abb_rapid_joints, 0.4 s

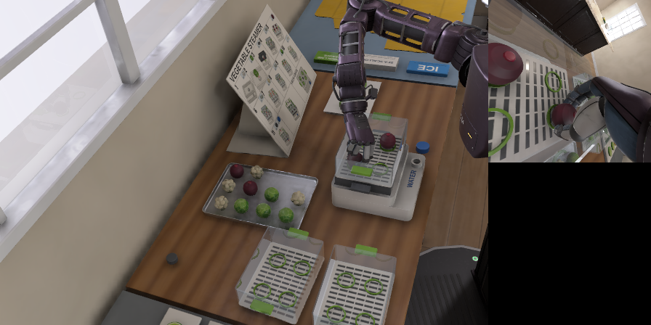R joints 102 41 -101 124 104 -42 -42, 385 12 130, 28 12 -95, -39 92 0, 32, tips 13 15 104, 20 59 105, 5 60 105, -8 35 47, -18 35 43. Torso joints 630. Base. Camera 539 998 1057, 9 -73 -67, -99 -1 -13
MoveAbsJ [101.7,41.2,-101.4,124.0,104.0,-42.2,-41.6], vmax, fine, tool0;
g_MoveTo 31.8;
Set_thumb [12.7,15.2,104.4];
Set_index [19.9,59.5,105.4];
Set_middle [5.0,59.8,104.6];
Set_ring [-8.0,35.4,47.2];
Set_little [-18.2,34.8,43.2];
Set_torso [630.1];
Set_base [0.0,0.0,0.0];

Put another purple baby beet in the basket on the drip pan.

g_MoveTo 46.8;
Set_thumb [12.5,8.3,104.5];
Set_index [20.1,68.9,105.5];
Set_middle [5.0,68.1,104.7];
Set_ring [-8.0,34.4,49.2];
Set_little [-18.2,34.3,45.2];
